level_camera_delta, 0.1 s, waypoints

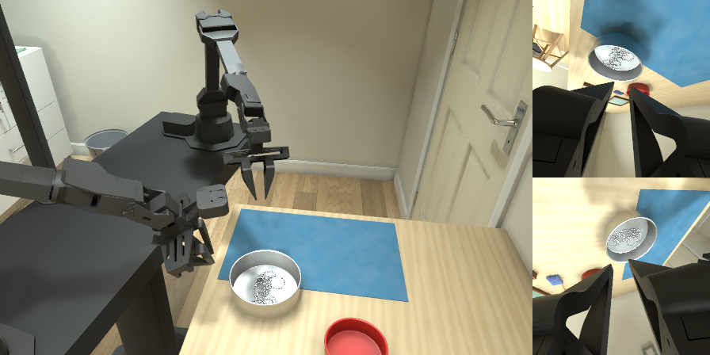R -104 518 533, 48 84 27, -17 -21 96, 20. L -14 528 738, 12 77 -63, 98 -1 18, 19. Camera 1484, 0 55 84, 100 0 0

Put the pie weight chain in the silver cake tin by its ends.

done
